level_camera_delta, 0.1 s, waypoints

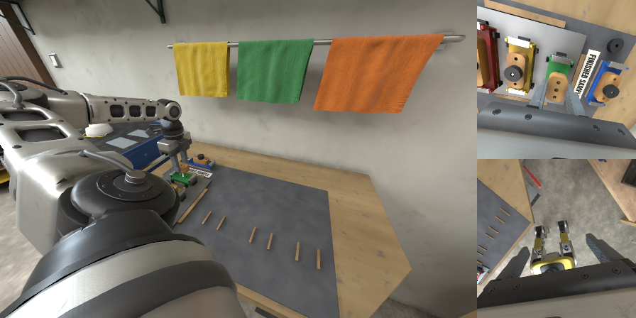R 255 150 -38, 0 100 0, 56 0 -83, 110. L -216 344 494, 0 100 0, 38 0 92, 34. Base. Head 56 32. Camera 431, 0 54 84, 100 0 0

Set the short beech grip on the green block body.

R499500500 L500507500500500500490 B500500500 E499501
